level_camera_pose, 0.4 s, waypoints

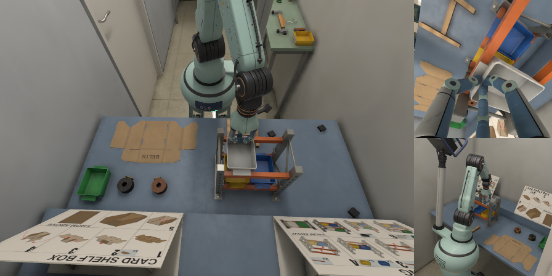R 108 602 359, -1 100 -6, -3 -6 -100, 0, tips 0 -9 145, 5 4 145, -6 4 145. Base. Camera 842, -2 86 52, 100 2 0
R527651340499600494497494400000t500500500i500500500m500500500 B500500500

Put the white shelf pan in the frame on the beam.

R527650340499600494497494400011t500492500i508505501m493504501
